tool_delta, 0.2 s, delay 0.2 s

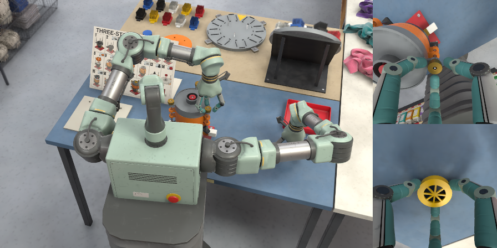R 432 1396 1131, 0 100 0, 100 0 7, 53, tips 0 -35 146, 29 18 145, -29 18 145. L 81 1165 1163, -1 100 0, 94 1 -35, 33, tips 0 25 146, 21 -12 146, -21 -12 146. Base. Camera 2211, 0 74 68, 100 0 0

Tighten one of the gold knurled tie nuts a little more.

R500500500500500500485t501517494i475487489m524490491 L500500506499500459503t500501500i502499501m498499501 B500500500
